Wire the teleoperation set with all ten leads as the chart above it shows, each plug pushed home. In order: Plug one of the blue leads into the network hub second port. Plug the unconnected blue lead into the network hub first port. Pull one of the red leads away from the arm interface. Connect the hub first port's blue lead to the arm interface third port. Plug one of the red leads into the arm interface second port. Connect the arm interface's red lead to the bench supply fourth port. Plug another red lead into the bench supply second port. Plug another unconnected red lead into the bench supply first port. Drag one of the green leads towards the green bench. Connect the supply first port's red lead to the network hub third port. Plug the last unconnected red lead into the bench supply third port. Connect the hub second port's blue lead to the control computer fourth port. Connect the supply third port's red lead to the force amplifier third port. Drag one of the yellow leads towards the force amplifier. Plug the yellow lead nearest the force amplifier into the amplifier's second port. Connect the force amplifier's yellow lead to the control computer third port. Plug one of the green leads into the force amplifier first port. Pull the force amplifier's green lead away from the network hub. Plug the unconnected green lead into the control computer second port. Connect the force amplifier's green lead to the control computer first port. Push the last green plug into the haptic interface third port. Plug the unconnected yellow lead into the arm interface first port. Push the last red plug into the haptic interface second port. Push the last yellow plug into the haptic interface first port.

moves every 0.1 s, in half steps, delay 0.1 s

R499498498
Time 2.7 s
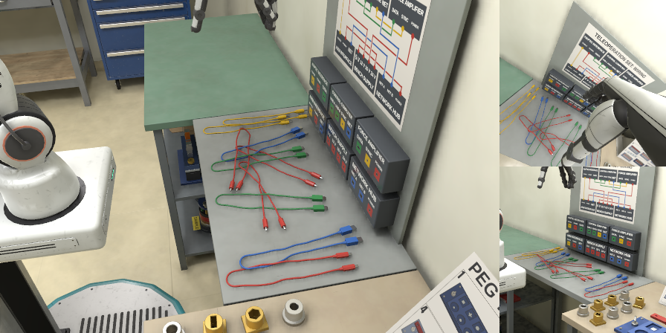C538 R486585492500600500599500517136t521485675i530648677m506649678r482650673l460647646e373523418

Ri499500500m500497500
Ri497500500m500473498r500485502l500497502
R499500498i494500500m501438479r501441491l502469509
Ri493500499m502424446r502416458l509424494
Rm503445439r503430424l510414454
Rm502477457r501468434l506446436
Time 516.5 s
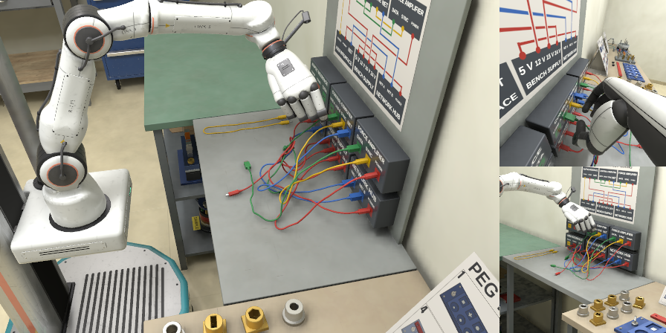C538 R540648493547588505518497402009t525546655i524591658m509562605r486557594l470555584e405586484

hold
Ri500498500
hold
R481494495i500499500
R449488492
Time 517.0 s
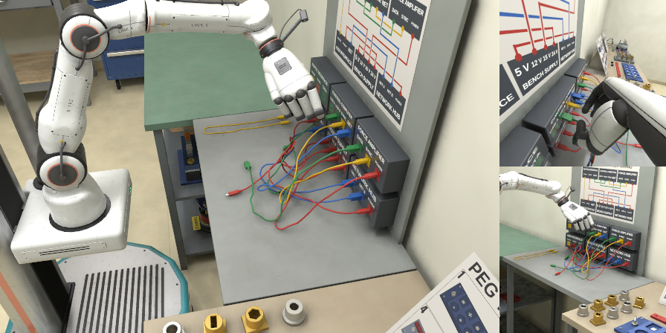C538 R539647493546589505517497402008t525546655i525588657m509562605r486557594l470555584e404585484

R441486490500494500500
R462494492500482500500
R478506494499472503500
R475512493499468503500
R469514494501468502500
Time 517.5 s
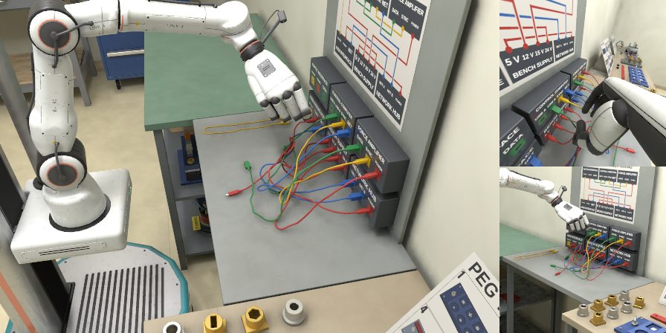C538 R528647491544589512533496405008t525546655i525588657m509562605r486557594l470555584e390580478

R466514493501468502500
R466514493499468503500
R468516492499468503500
R469516494499468503500
R469516494499468503500
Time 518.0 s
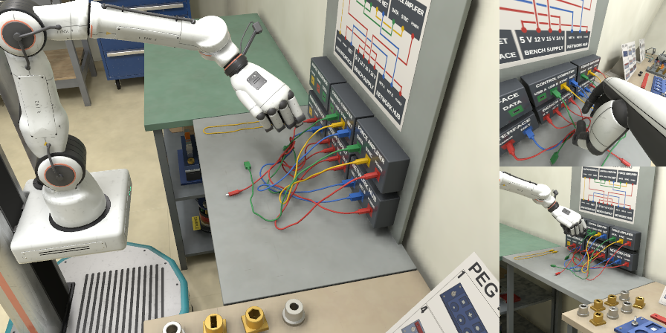C538 R520652491537590524560497420008t525546655i525588657m509562605r486557594l470555584e376578473

R469516494501468502500
R469516494501468502500
R466516493499466503500
R469516494499466503500
R471514493501468502500
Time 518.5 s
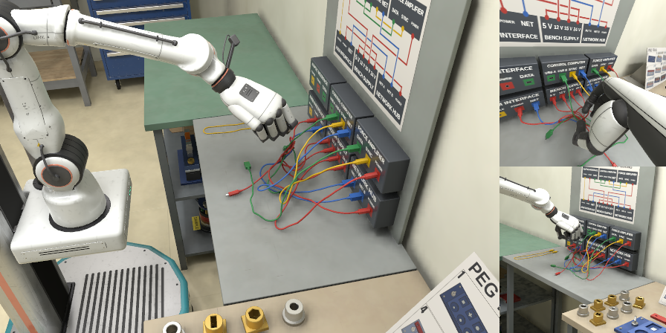C538 R511657490526591533582497443008t525546655i525588657m509562605r486557594l470555584e365578470

R472514495501470502500
R472514495499472503500
R472516495499470503500
R472516497501470502500
R474514496501470502500
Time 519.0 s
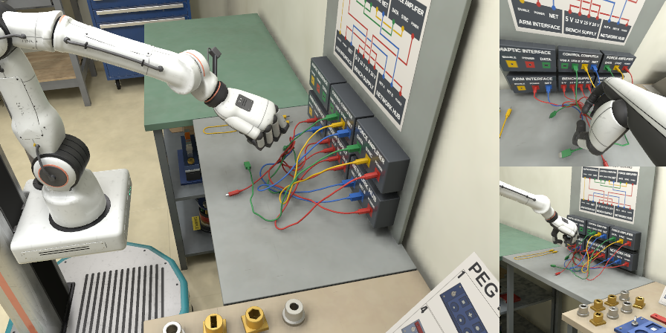C538 R502661489514591538595498469008t525546655i525588657m509562605r486557594l470555584e361578471

R479512496501468502500
R483510496499466503500
R486516497499468503500
R477538497501476502500
R471562497501486502500
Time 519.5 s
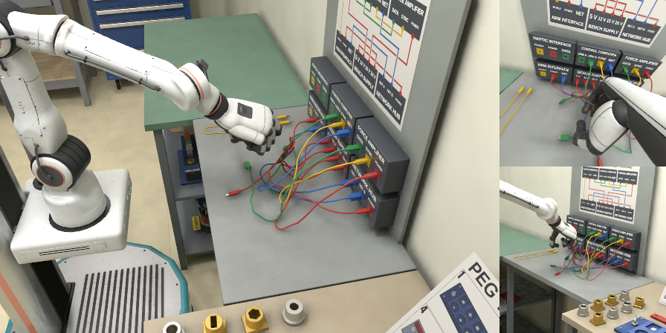C538 R497666488502592539600499498008t525546655i525588657m509562605r486557594l470555584e364578472

R480576498
R491574499
R497544499
R499512498500500500500
hold
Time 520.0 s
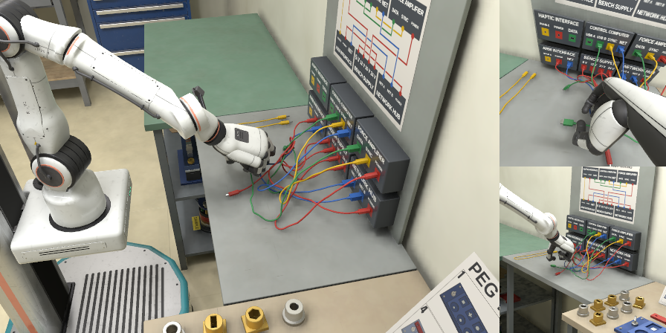C538 R493682488499592540600500502008t525546655i525588657m509562605r486557594l470555584e370578471

hold
R497512519500492500500
R496524537500486500500
R496530537502488499500
R497528523502490499500
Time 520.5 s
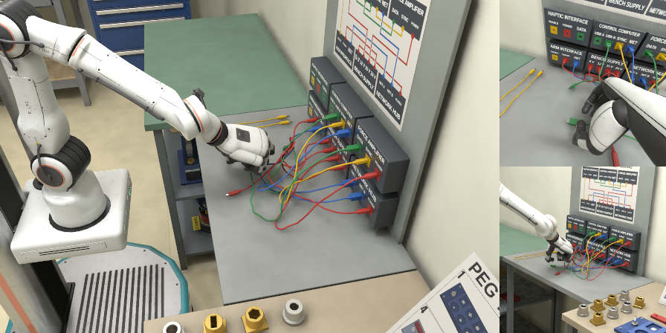C538 R492685493497592539600500509008t525546655i525588657m509562605r486557594l470555584e372578471

R498528510
R499528503
R498526501
R500520500
R499510498
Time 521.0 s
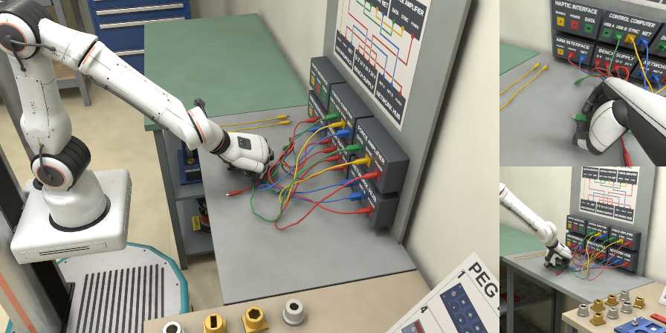C538 R492692495495592540599500512008t525546655i525588657m509562605r486557594l470555584e378578470

hold
R497502499
Rt499499500
Rt499502500i500497500
Rt499504500i500495500
R498504501i501495500
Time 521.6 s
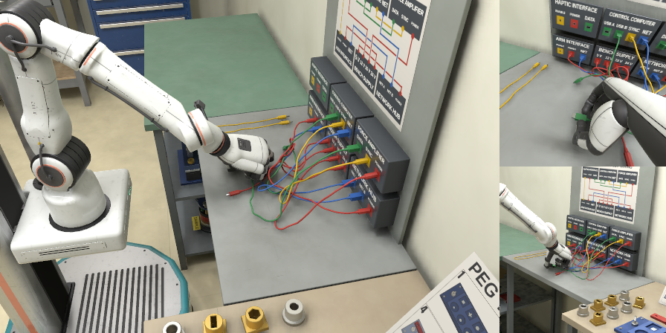C538 R492693495496592540599499512006t525547654i525586657m509562605r486557594l470555584e379578470

Rt500503500i501495500
Rt500498500i500499500
Rt500504498i500495497m500499498r500500498l500501499
Rt501509496i502490495m500499495r500500496l501500496
Rt501513495i502487494r500500496l501501496
Rm500500495r500500496l501501496
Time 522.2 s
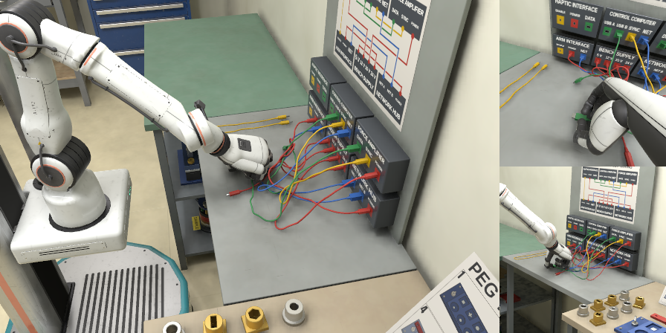C538 R492694495496592540599499512001t525549653i526582656m509562603r486557592l470556583e379578470

Rt501513495i502488494m500500495r500500496l501501496
Rr500501496
Rm500500496r500501496l500501497
Rm500500496r500501496l500501497
hold
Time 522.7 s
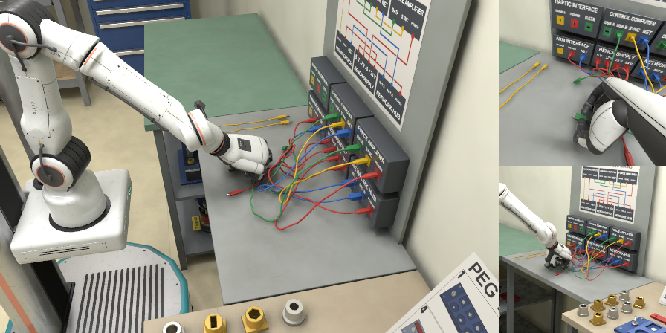C538 R492694495496592540599499512001t525550654i526581656m509562596r486558586l470557577e379578470

Rm500501496r500501496l500501497
hold
hold
R499488498t501516493i503485492m500501499r499502499l500501499
R497472499t503523489i505479488
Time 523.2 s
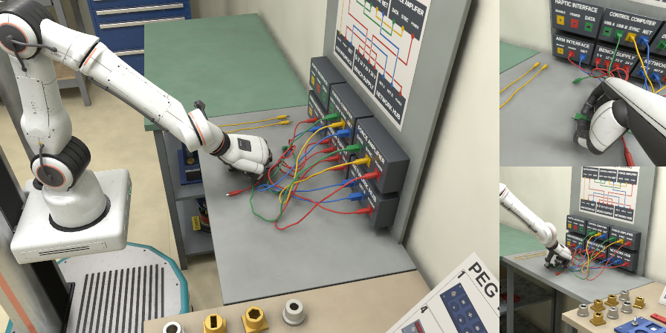C538 R492694495496592540599499512001t525550654i526581656m509563590r486559581l469559573e379578470

R498462501t503524487i505477486r499502499
R499462503500504500500t503522489i505479488m500501499
R498460505500516500500t503525487i505476486r500501499
R496456506500526500500t502522488i504479487
R495452509500530500500t503525487i505476485
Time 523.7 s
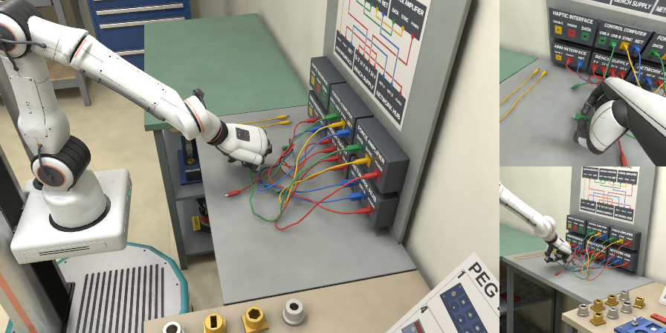C538 R492685496498592540600499507001t525550655i526581657m509564589r486561580l469560572e371578471

R497450508498528501500
R499450509498526501500
R503450507500526500500
R508452508500526500500
R509460507500526500500
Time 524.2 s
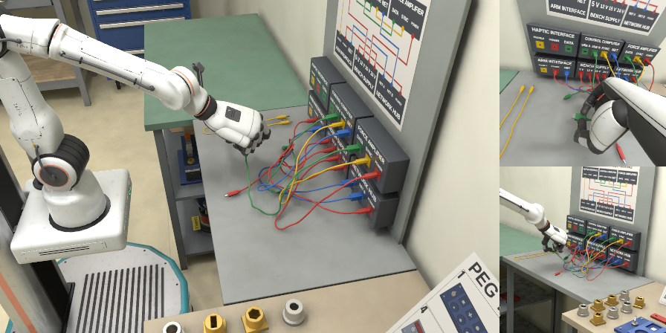C538 R492671498509591539598500479001t524551655i526582657m509564589r486561580l469560572e357579471

R509468505498526501500
R510472502498528501500
R512474503500532500500
R514474503500532500500
R517472504501534502500
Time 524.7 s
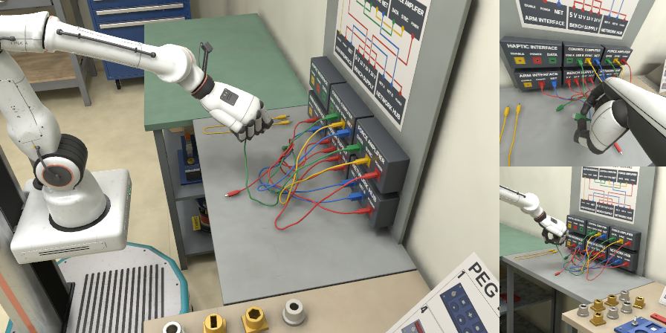C538 R495662499519591536589500454001t524551655i526582657m509564589r486561580l469560572e354579468

R519470503501534502500
R520470502498534501500
R520470502498534501500
R521472504500534500500
R521476504500534500500
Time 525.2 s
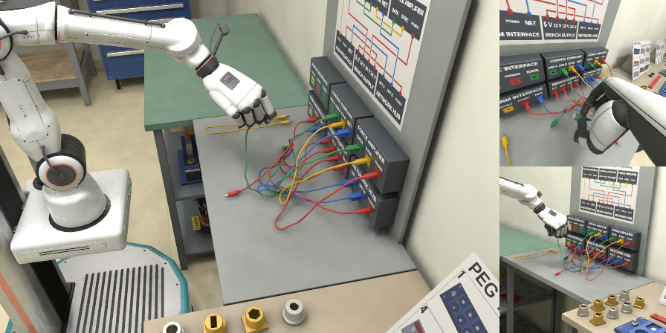C538 R501654499529591528569500428001t524551655i526582657m509564589r486561580l469560572e360578468

R521480504499534503500
R524484505499534503500
R528486503501534502500
R543488503500534500500
R561494506500532500500
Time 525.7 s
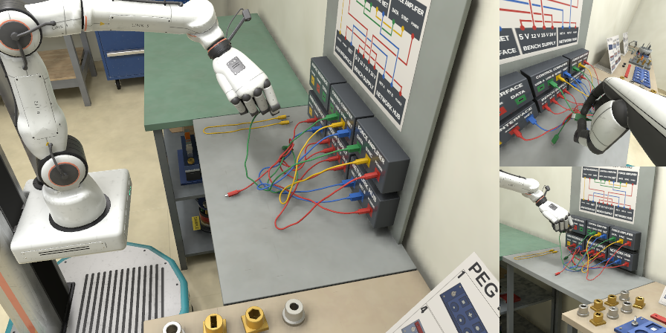C538 R508648500537591517542500409001t524551655i526582657m509564589r486561580l469560572e374578473

R573504508500532500500
R574514505500532500500
R567516504499530498500
R558516503499524498500
R547516504499514498500
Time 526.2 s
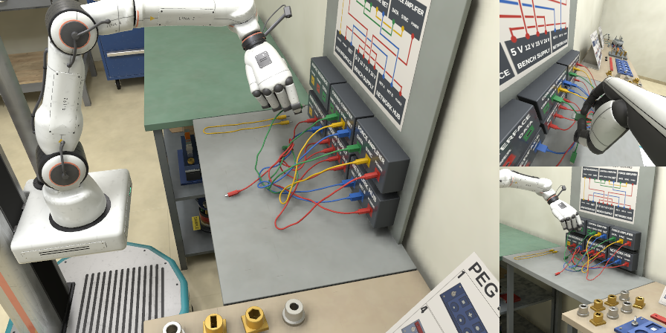C538 R527649501540591505513500401001t524551655i526582657m509564589r486561580l469560572e399583485

R541518504
R525510502499500498500
Rt505524487
Ri504477485
R497498499t504520490i503480488m500500499r500501499l500500499
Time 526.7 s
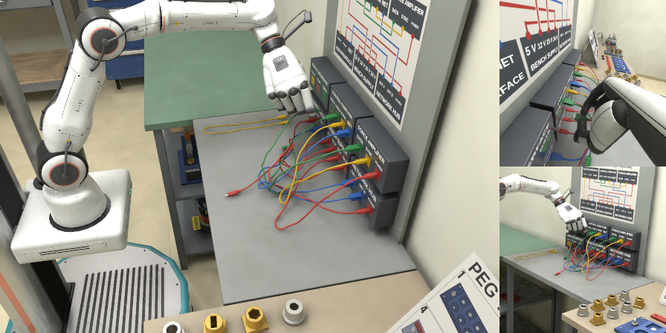C538 R536652502541591501506499400001t524551655i526581657m509564589r486561580l469560572e410589490

Rt503516492i502484491m500501497r499501497l500501498
R502500499t503511495i501488494m500501498r499502498
R511500500500496500500r500501499l501500500
R522500501501494502500t502513493i502488493m500499502r500500501
R527500502501496502500t501512494i502489494l501499501
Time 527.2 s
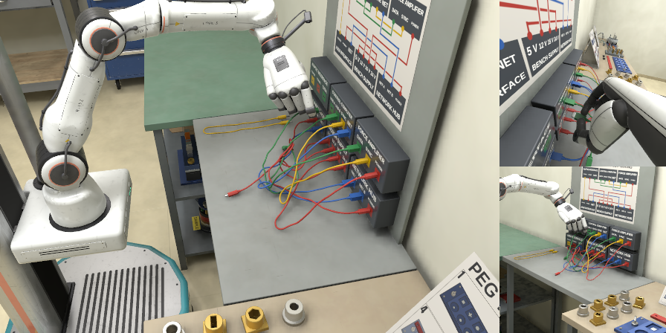C538 R537652503541591502507499400002t526550655i526581657m509565587r485562578l468561570e411589490

R522498501
R515498500t502514493i503487493
R509498501t501512494i502489494
hold
hold
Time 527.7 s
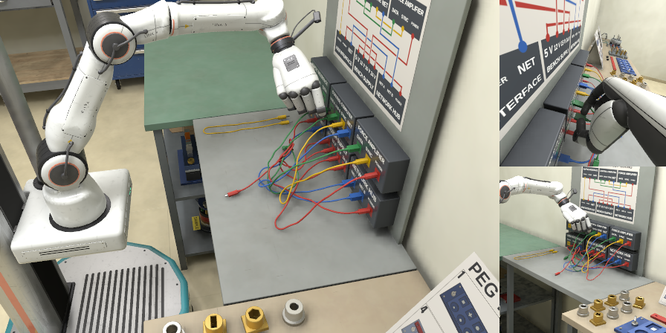C538 R543653503540592503509499400001t526550655i526581657m509564588r486562579l469560571e416592491

Rl501500501
hold
hold
R498496501
R501494502
R503496501
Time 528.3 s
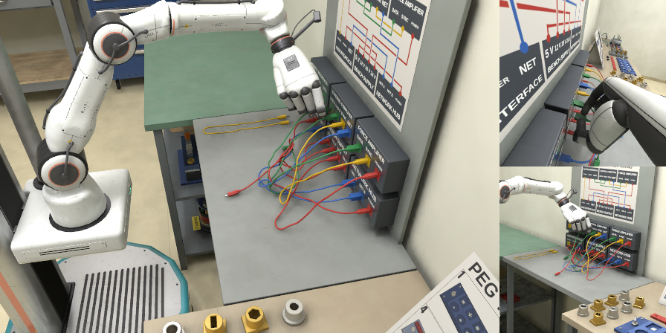C538 R543653504540591503509499400001t526550655i526581657m509564588r486562579l469560572e415592491

R504498500
R504498500
R504498498
R504498498
Rt502514493i503487493
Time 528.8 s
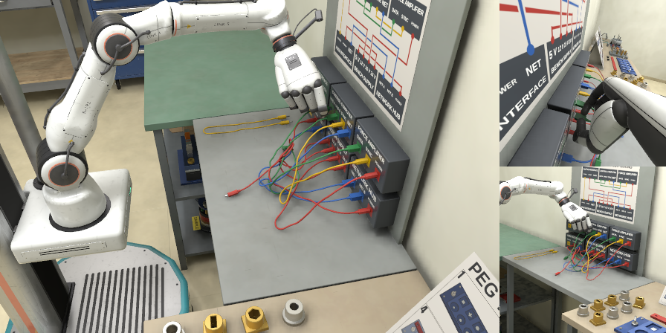C538 R544652504540591503509499400001t526550655i526581657m509564588r486562579l469560572e417593492

Rt502517492i503484491
Rt502519490i504482489
Rt503521489i504480488
Rt503523487i504478486
R501498502501500497500t503524487i500476485
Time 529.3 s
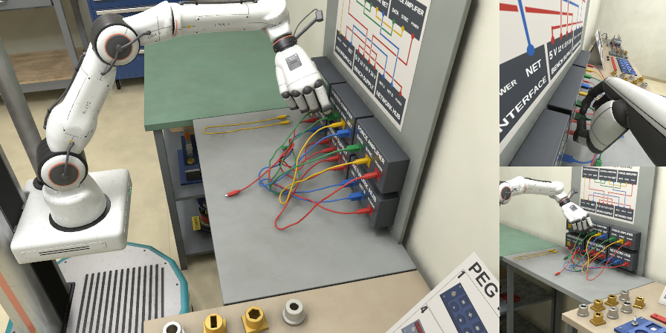C538 R545652504540591503509499400000t525551655i530581657m509564588r486562579l469560572e417593492

R503500501500500496500t505524486i504476485
R504500500500500496500t505525486i505477485
R510500502500498496500
R512500503
R514500503
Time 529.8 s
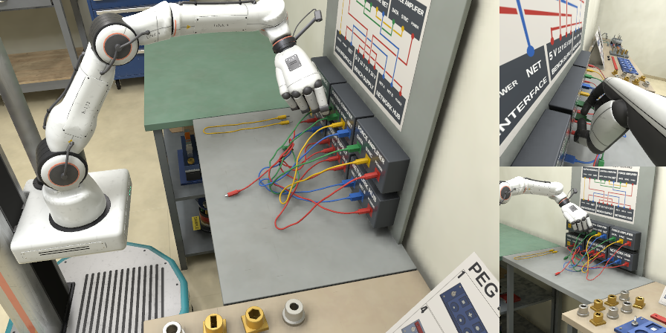C538 R545652505543590503509499400001t524551655i526582657m509564588r486562579l469560572e416593492

R516500502502500499500
R514500503
hold
hold
hold
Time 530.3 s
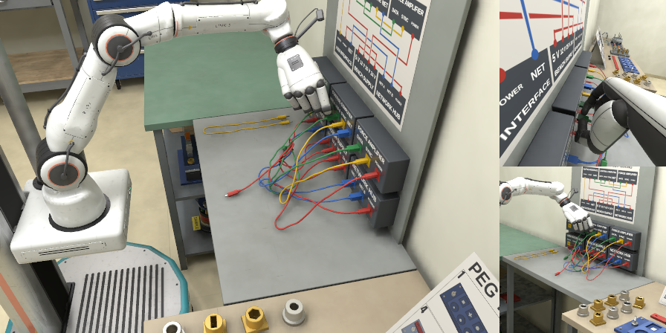C538 R547652505544590504509500400001t523551655i526582657m509564588r486562579l469560572e418594492

hold
hold
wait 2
R507502501499496498500
R509504501499494498500
R512504502499492498500
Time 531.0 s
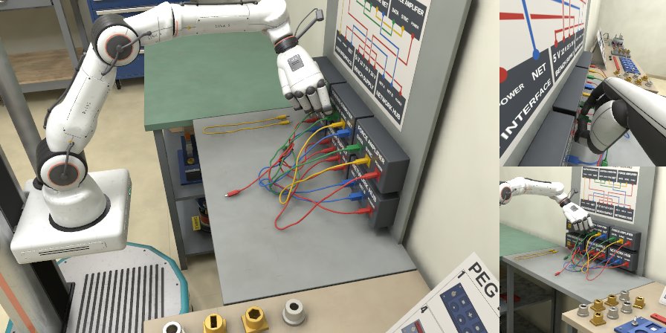C538 R547652505545589504510500401001t523551655i526582657m509564588r486562579l469560572e417594492

R512504502501494497500
R512504502502496499500t505524487i505476485
hold
hold
hold
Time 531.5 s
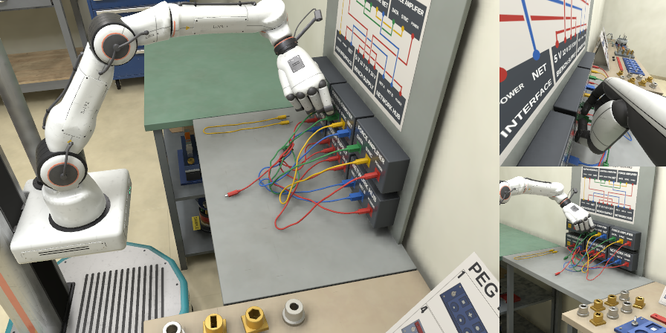C538 R548652505545589506513500401001t523551655i525582657m509564588r486562579l469560572e416593491

Rt503513494i503487493
Rt501500500i500499500l500500501
Rt500499500i500501500l500500501
Rt501498500i499502500l501500500
Rt500497500i500503500l501500500
Rt500496500i499503500
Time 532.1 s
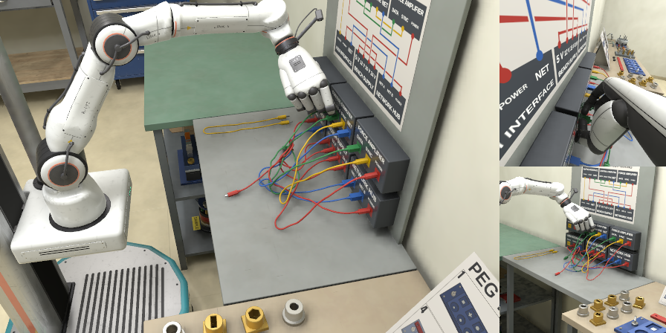C538 R549652505545589506513500401002t522550654i525583657m509564588r486562579l468560572e417593491

R500504500t501494500i499506500m500498506r500498505l501497503
Rt502494501i499506501m500497510l500498504
Rt503495501i499506501m500498512r500497510l501497508
Rm499500509r500499506l501499505
Rt504497501m500500503r500501505
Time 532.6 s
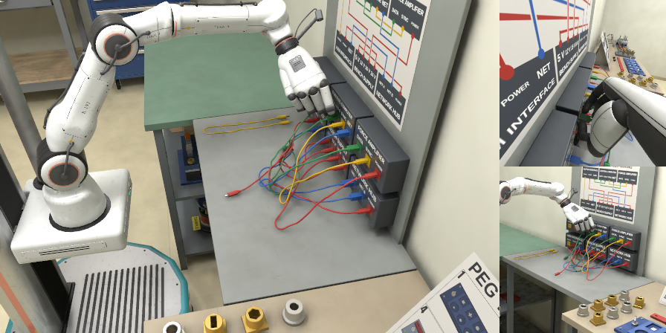C538 R549652506545589506514500401008t522545654i525587656m509561598r486559585l469557577e417593491

Rm500500503r500500503l501500502
R498504496t504498502i499503502m500500503r500500503l500500502
Rt504498502l500500502
R497502497t504499502r500499502l500500503
R491498495m500501501
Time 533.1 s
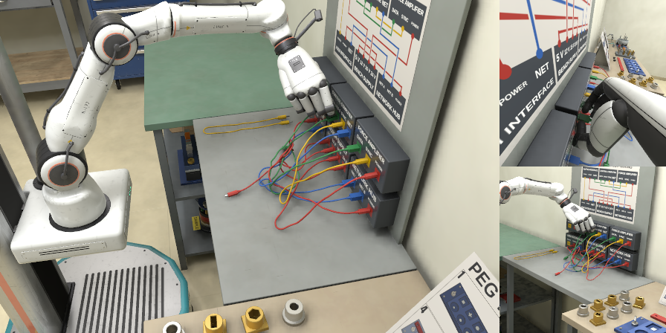C538 R549652505545589506514500401010t524543654i525589656m509561604r486559592l469556582e416593491

R480492493
R464484492t501501500i500501501r500499501l501499501
R452478490t498503499i500498500
R452476490l501500500
R464484492t498502499i501497499
